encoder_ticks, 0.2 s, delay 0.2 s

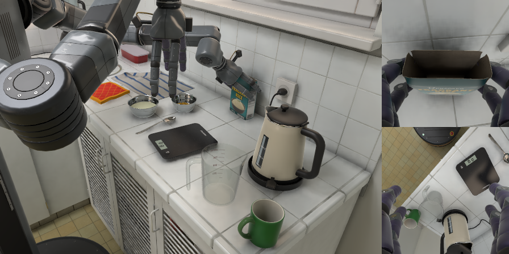R joints 80 16 -66 107 86 -113 -2, 529 83 334, 0 0 -100, 0 100 0, 151, tips 22 -87 176, 22 87 176, -22 87 176, -22 -87 176. L joints 30 58 -28 88 -156 66 -33, 760 527 124, 58 45 -68, 61 -79 0, 108, tips 22 65 176, 22 -63 176, -22 -63 176, -22 65 176. Torso joints 784. Camera 670 -672 646, -9 85 -52, 99 12 2
2958,2235,1296,3265,3032,765,2023,151,22,-87,176,22,87,176,-22,87,176,-22,-87,176,2391,2703,1734,3045,269,2798,1671,108,22,65,176,22,-63,176,-22,-63,176,-22,65,176,784

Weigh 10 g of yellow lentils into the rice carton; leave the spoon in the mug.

2976,2269,1281,3289,3055,783,2024,151,22,-87,176,22,87,176,-22,87,176,-22,-87,176,2395,2707,1736,3054,272,2809,1669,93,22,54,176,22,-43,176,-22,-44,176,-22,42,176,785
